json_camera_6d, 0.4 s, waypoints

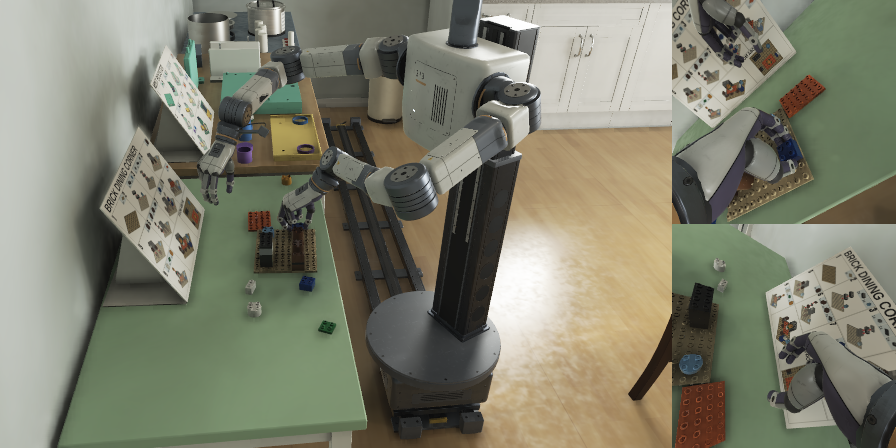R -307 -80 1616, -3 85 53, -48 46 -75, 53, tips 15 13 124, 24 81 125, 6 81 125, -10 40 66, -22 39 59. L -106 4 1651, -3 85 53, 100 -1 7, 26, tips 15 -25 125, 24 -66 125, 6 -66 125, -10 -43 56, -22 -42 50. Base. Camera 918, 3 -84 -53
{"right": {"position": [-0.307, -0.080, 1.616], "rotation": [0.879, 0.273, -0.390, -0.476, 0.457, -0.751], "gripper": 0.053, "thumb": [0.015, 0.013, 0.124], "index": [0.024, 0.081, 0.125], "middle": [0.006, 0.081, 0.125], "ring": [-0.010, 0.040, 0.066], "little": [-0.022, 0.039, 0.059]}, "left": {"position": [-0.106, 0.004, 1.651], "rotation": [-0.061, -0.534, 0.843, 0.998, -0.010, 0.066], "gripper": 0.026, "thumb": [0.015, -0.025, 0.125], "index": [0.024, -0.066, 0.125], "middle": [0.006, -0.066, 0.125], "ring": [-0.010, -0.043, 0.056], "little": [-0.022, -0.042, 0.050]}, "base": [0.000, 0.000, 0.000]}

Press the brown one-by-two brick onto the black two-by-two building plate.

{"right": {"position": [-0.308, -0.079, 1.616], "rotation": [0.879, 0.272, -0.391, -0.476, 0.458, -0.751], "gripper": 0.053, "thumb": [0.015, 0.013, 0.124], "index": [0.024, 0.080, 0.125], "middle": [0.007, 0.081, 0.125], "ring": [-0.010, 0.040, 0.066], "little": [-0.021, 0.039, 0.059]}, "left": {"position": [-0.106, 0.014, 1.657], "rotation": [-0.061, -0.534, 0.844, 0.998, -0.014, 0.064], "gripper": 0.011, "thumb": [0.018, -0.050, 0.117], "index": [0.022, -0.054, 0.121], "middle": [0.006, -0.055, 0.121], "ring": [-0.010, -0.043, 0.056], "little": [-0.021, -0.042, 0.050]}, "base": [0.000, 0.000, 0.000]}
